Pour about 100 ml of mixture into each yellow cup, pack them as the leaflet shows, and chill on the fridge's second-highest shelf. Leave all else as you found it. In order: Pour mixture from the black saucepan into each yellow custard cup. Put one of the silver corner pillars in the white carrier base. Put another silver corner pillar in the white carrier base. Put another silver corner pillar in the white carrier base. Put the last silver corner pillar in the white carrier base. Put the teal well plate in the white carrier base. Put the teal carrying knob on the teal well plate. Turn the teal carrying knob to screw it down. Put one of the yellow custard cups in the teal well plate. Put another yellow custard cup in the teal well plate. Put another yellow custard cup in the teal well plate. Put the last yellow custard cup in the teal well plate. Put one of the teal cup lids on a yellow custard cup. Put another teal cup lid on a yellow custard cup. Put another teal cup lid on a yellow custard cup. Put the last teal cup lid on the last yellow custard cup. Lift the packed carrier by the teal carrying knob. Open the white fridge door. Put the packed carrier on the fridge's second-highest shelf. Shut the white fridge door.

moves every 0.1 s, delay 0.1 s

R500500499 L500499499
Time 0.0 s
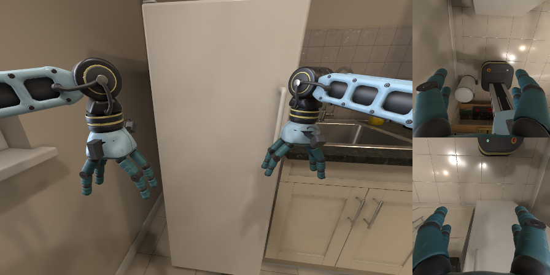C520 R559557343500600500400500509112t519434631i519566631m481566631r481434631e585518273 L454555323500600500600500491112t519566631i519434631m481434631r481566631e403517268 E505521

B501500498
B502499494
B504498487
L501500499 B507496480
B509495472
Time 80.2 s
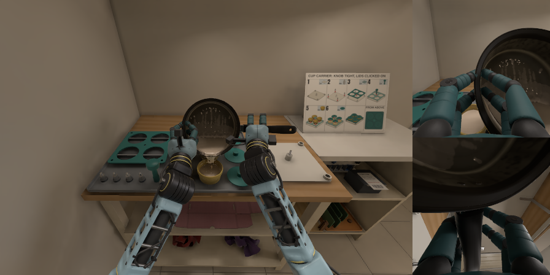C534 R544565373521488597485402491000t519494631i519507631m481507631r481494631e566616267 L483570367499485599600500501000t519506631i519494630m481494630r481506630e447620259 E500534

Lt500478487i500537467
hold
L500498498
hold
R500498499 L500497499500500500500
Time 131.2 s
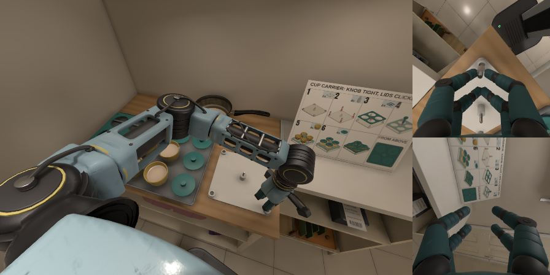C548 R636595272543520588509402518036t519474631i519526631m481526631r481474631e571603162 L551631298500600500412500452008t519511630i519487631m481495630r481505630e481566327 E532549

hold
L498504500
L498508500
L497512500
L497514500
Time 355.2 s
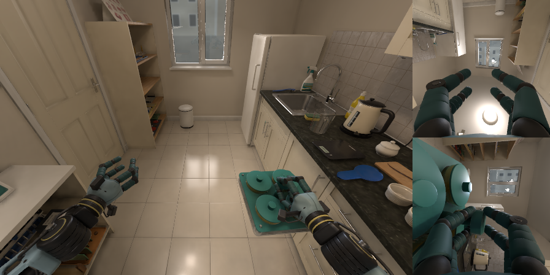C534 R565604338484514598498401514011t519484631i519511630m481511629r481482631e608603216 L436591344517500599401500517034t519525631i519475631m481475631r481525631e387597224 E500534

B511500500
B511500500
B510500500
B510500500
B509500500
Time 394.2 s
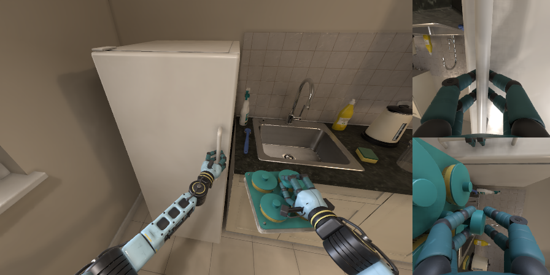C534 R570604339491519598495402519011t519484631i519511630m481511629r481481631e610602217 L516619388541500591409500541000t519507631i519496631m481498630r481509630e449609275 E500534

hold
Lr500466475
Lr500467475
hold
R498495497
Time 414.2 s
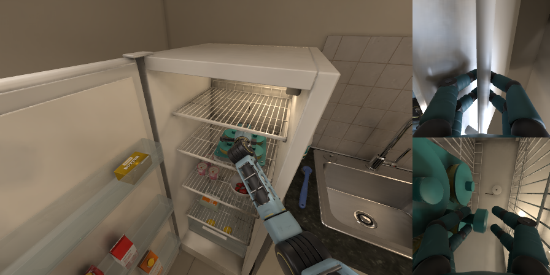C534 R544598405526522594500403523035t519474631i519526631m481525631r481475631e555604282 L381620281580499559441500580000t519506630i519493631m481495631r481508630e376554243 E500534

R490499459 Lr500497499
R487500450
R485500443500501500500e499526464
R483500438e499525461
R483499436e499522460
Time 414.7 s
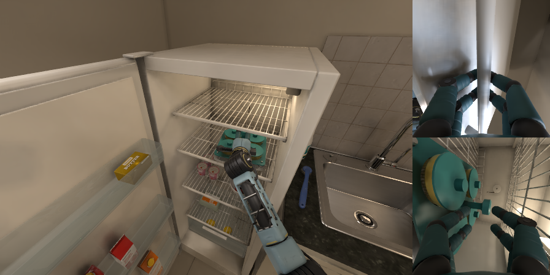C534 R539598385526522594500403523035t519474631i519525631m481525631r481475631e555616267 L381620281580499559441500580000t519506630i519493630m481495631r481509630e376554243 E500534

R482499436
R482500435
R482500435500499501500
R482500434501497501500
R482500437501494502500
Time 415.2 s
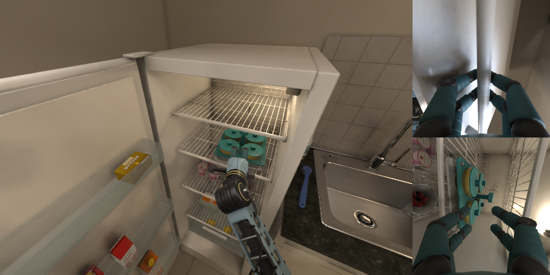C534 R532598360526522594501403523035t519474631i519525631m481525631r481475631e555622252 L381620281580499559441500580000t519506630i519493630m481495631r481509630e376554243 E500534

R481500441502492502500e514507458
R483500448501491503500
R486500456502490503500
R489500467501492503500
R493500477501494502500
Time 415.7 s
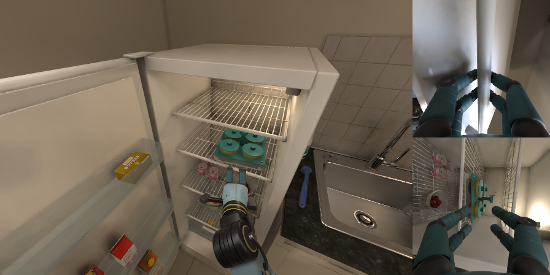C534 R523598335512521597501402521035t519474631i519525631m481525631r481475631e562625232 L381620282580499559441500580000t519506630i519493630m481495631r481509630e376554243 E500534

R496500486
hold
hold
hold
hold
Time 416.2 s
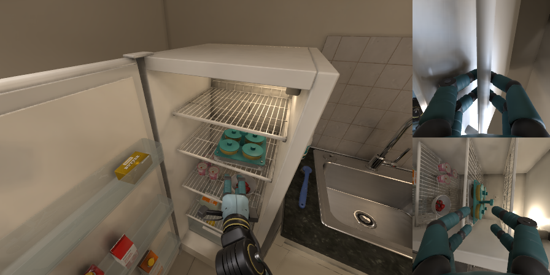C534 R521598331509521597502402521035t519474631i519525631m481525631r481475631e563625230 L381620282580499559441500580000t519506630i519493630m481495631r481509630e376554243 E500534

R501499499 Lm500503498
hold
R503500500
hold
R504500500
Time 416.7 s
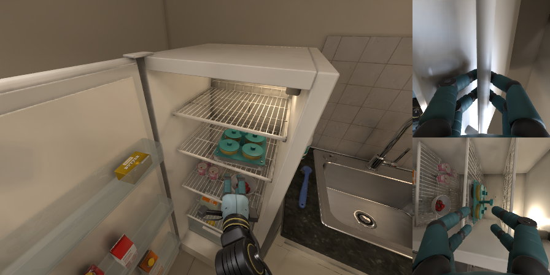C534 R522598331509521597502402521035t519474631i519525631m481525631r481475631e564625230 L381620282580499559441500580000t519506630i519493630m481495630r481509630e376554243 E500534

hold
hold
R501500499
hold
hold
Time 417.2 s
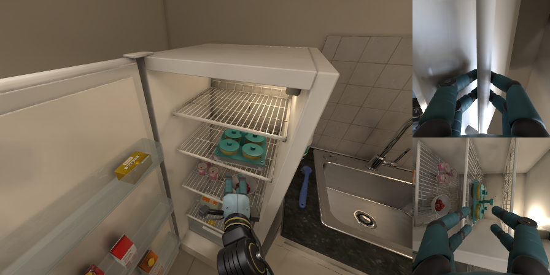C534 R522598331509521597502402521035t519474631i519525631m481525631r481475631e564625230 L381620282580499559441500580000t519506630i519493630m481495630r481509630e376554243 E500534

L501499500 B499500500
L502499502m500504499 B497500500
L502499504 B496501500
L502499505 B494501500
L502499506 B493501500
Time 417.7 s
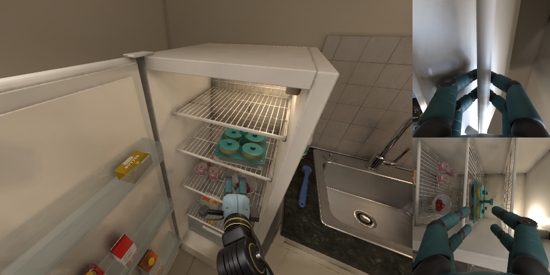C534 R522598331509521597502402521035t519474631i519525631m481525631r481475631e564625229 L381620282580499559441500580000t519506630i519493630m481495631r481509630e375554243 E500534

L502499508 B492501500
L503498509 B491501500
L503499511 B489501500
L503499511 B488502500
L503499512 B488502500
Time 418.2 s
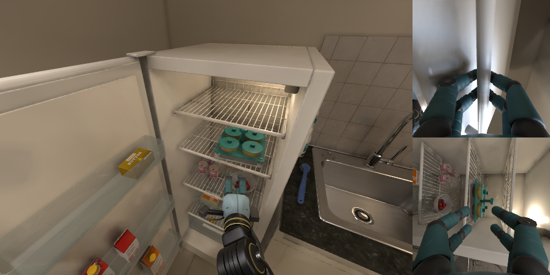C534 R522599331509521597502402521035t519474631i519525631m481525631r481475631e564625229 L381620287581499559441500581000t519506630i519493630m481496631r481509630e375555242 E500534

L503499514 B487502500
L503499516t500497499i500504499 B486502500
L504499517 B485502500
L504499517 B484502500
L504499518 B483502500
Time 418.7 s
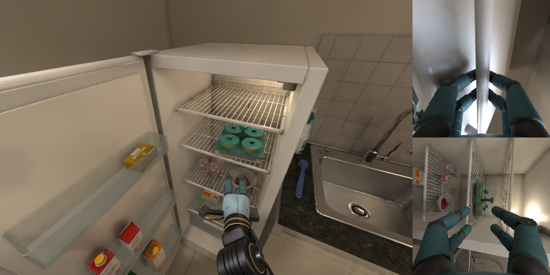C534 R522598331509521597502402521035t519474631i519525631m481525631r481475631e564625229 L382620294581499559441500581000t519506630i519493631m481496631r481509630e375556242 E500534

L504499518 B483503500
L504499519 B483503500
L504499520 B482502500
L504499520500500500500 B482502500
L504499519 B482502500
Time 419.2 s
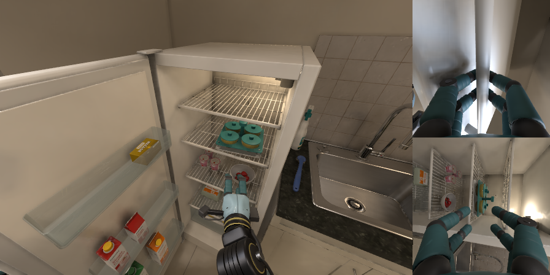C534 R522598331509521597502402521035t519474631i519525631m481525631r481475631e564625229 L384620303581499559441500581000t519506630i519493631m481496631r481509630e375560237 E500534

L503499519 B483503499
L502499519 B483502499
L503499520 B483502500
L504500520i500503498m500503498 B483502500
L504499519t500492497i500512494m500512494r500488495 B484503500
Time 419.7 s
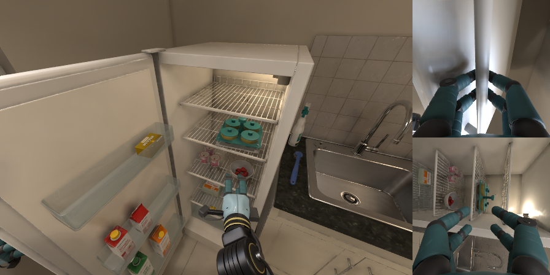C534 R522598331509521597502402521035t519474631i519525631m481525631r481475631e564625230 L385620311581499559441500581000t519506630i519493631m481496631r481509630e376570232 E500534

L504499518t500482490i500526483m500526483r500474484 B484502500
L503499517t500474483i500537471m500536470r500463472 B485502500
L503499516 B486502500
L503499515 B487502500
L503499514 B487502500
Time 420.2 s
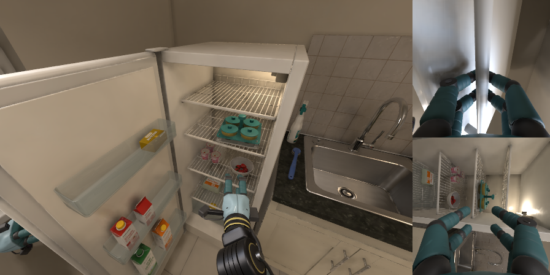C534 R522598331509521597502402521035t519474631i519525631m481525631r481475631e564625229 L386620320581499559441500581000t519504629i519495630m481497630r481506630e377574237 E500534

L503499513m500536471 B488502500
L503499511i500537472r500464473 B490501500
L502499510 B492501500
L503499508 B493501500
L502499507t500475484 B493501500
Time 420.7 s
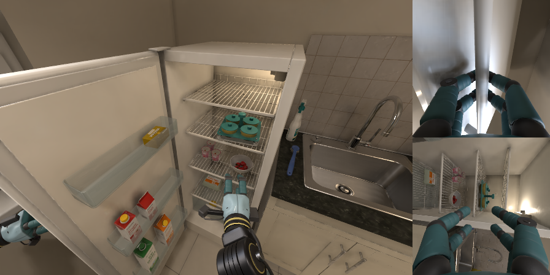C534 R522598331509521597502402521035t519474631i519525631m481525631r481475631e564625230 L387620325581499559441500581000t519504629i519495630m481497630r481506630e378575242 E500534

L502499505 B494501500
L502499503
L501499502i500537471 B498500500
hold
hold
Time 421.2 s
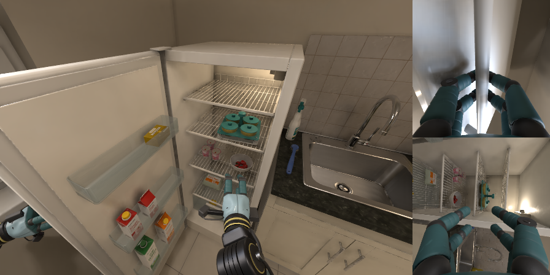C534 R522598331509521597502402521035t519474631i519525631m481525631r481475631e564625230 L387620327581499559441500581000t519504629i519495630m481497630r481506630e378576244 E500534

hold
hold
R504501499 L504498494
R509503498 L509497489500499501500
R518508497 L516498485
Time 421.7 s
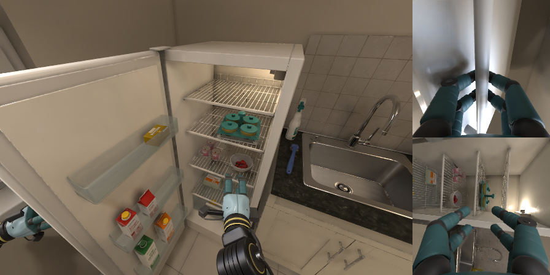C534 R522599331509521597502402521035t519474631i519525631m481525631r481475631e564625229 L387620327581499559441500581000t519504629i519495630m481497630r481506630e378575243 E500534

R526511496 L524498482i500536471
R535516495 L532498479499499500500
R541519495 L540498477499499500500
R547523495 L549499475500498500500
R552525495 L557499474500498500500
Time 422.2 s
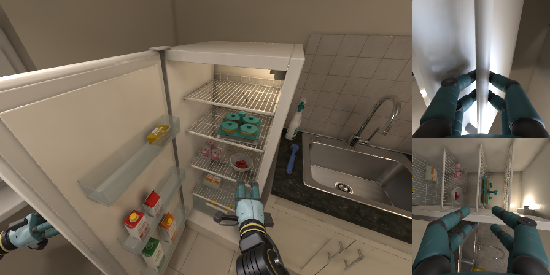C534 R535605330508521597502402521035t519474631i519525631m481525631r481475631e578622221 L399619320579500561439500579000t519504630i519495630m481497630r481506630e375562237 E500534

R557528495e548476473 L563499474500498500500
R560529494e547471473 L566499476
R562530494 L567499480500498500500
R563531494 L567500483
R562531494 L567500486500498500500
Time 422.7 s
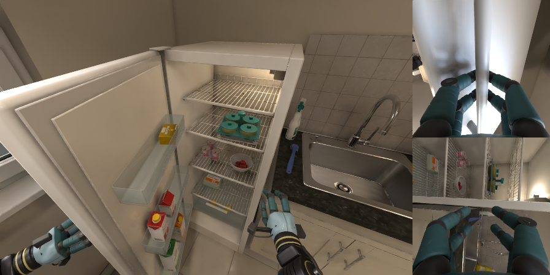C534 R559617329508521598502402521035t519474631i519525631m481525631r481475631e597610209 L425619311577499564436500577000t519504630i519495630m481497630r481506630e374556235 E500534

R562531494 L567499489
R560529494e506483479 L568499492499498501500
R558528494e500489483 L568499495499498501500
R553526494 L569499498
R548524495 L569499501500499500500
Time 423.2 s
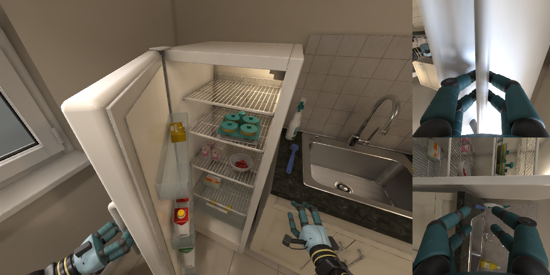C534 R584630327508521598502402521035t519474631i519525631m481525631r481475631e600603200 L453619309575500567433500575000t519504630i519495630m481497630r481506630e375565237 E500534

R541521496 L568499505500498500500
R534517496 L568499508
R525512497 L567499511499498500500
R517508497 L566499514499498500500e534564509
R509505498 L565499517e541563511
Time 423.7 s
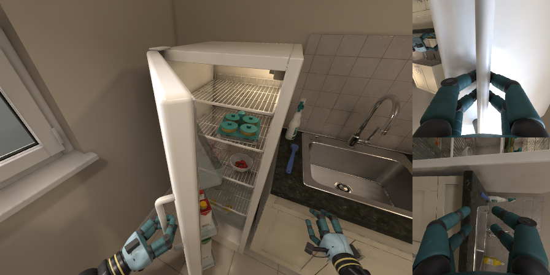C534 R599637326508521597502402521035t519474631i519525631m481525631r481475631e595605198 L478619312573499569431500573000t519504630i519495630m481497630r481506630e380585239 E500534

R504502499 L564499520500498501500e547558516
L564499524e550549525
L563499526500498501500e551538534
L561499529
L559499532499498500500
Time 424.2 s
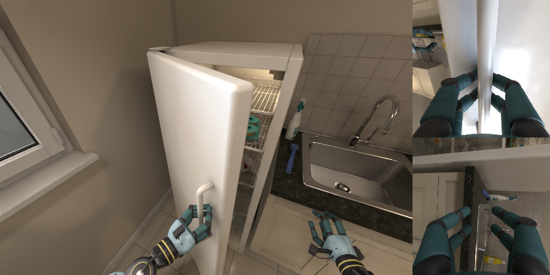C534 R601639326509521597502402521035t519474631i519525631m481525631r481475631e594606199 L505619322571499571429500571000t519504630i519495630m481497630r481506630e400608247 E500534

L557499535499498500500
L555499537499498501500
L553499540499498501500
L550499542500498501500t500477486i500533475m500533474r500467476
L546499541500498500500t500483490i500526482m500526482r500475483
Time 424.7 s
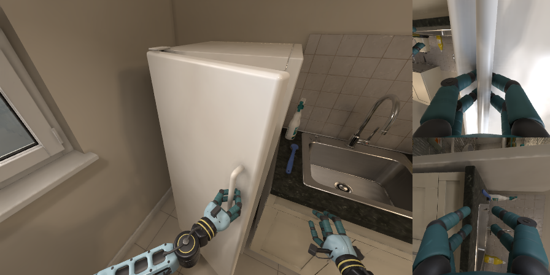C534 R601639326509521597502402521035t519474631i519525631m481525631r481475631e594606198 L531619339568499573427500568000t519504630i519495630m481497630r481506630e428615266 E500534

L540499539500498500500t500489494i500517489m500517489r500484490e551491525
L533498534499498500500t500496498i500507496m500507496r500494496e544489521
L527499530499498501500t499500500i500501499m500501499r500500499
L521499526t500501500m500501499
L517499522
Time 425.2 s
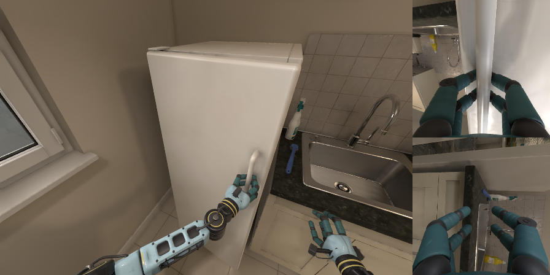C534 R601639325509521597502402521035t519474631i519525631m481525631r481475631e593606198 L546619355566499575425500566000t519506630i519493631m481496630r481508630e447612273 E500534

L513499518500499500500
L510500514
L507500511
L505500505t500485493i500517491m500518490r500481491
L501498499500499500500t500476486i500530479m500531478r500468479
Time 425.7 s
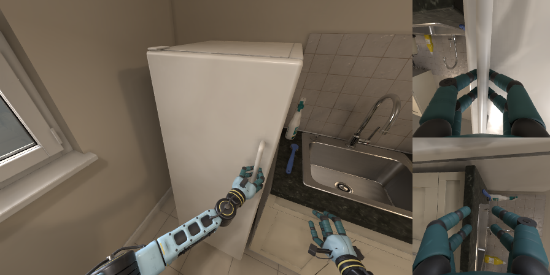C534 R601639325509521597502402521035t519474631i519525631m481525631r481475631e593606197 L551619362566500575425500566000t519510631i519493630m481494631r481511631e454609274 E500534

Lt500473483i500535472m500536471r500464473
Lt500474483r500465473
hold
Lt499474484i500533474
Lr500465474
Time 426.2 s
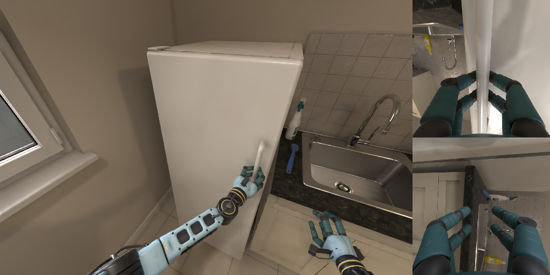C534 R601639325509521597502402521035t519474631i519525631m481525631r481475631e593606197 L552619363565500576424500565000t519506630i519497629m481498629r481507629e456609275 E500534

R499499498 L499499497
Lt500486493i500519489m500519488r500480489
Lt501500500i500501500m500501500r500501500
Lt501502500i500498500m500498500r500502500
Lt500504500i500496500m500496500r500504500
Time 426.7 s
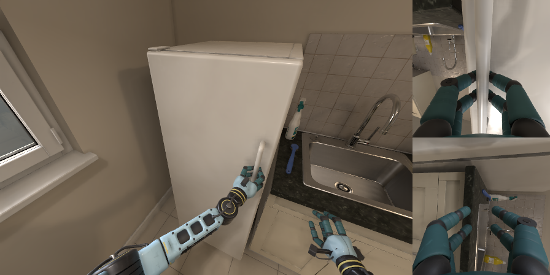C534 R601639325509521597502402521035t519474631i519525631m481525631r481475631e593606198 L552619363565500576424500565000t519508631i519496630m481496630r481509630e456609275 E500534

Lt500509500i500489500m500488500r500509500
Lt499522500i500478501m500477501r500522500
Lt500524499i500479501m500478501r500523500
Lt500514500i500484501m500484501r500513501
Lt500503500m500492500
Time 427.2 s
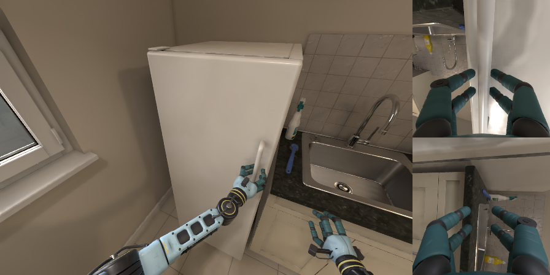C534 R601639325509521597502402521035t519474631i519525631m481525631r481475631e593606198 L552619363565500576424500565038t519530630i519476631m481476631r481529631e456609275 E500534

Lm500496500
L498499497i500498500
L495499494
L490499489
L484499484
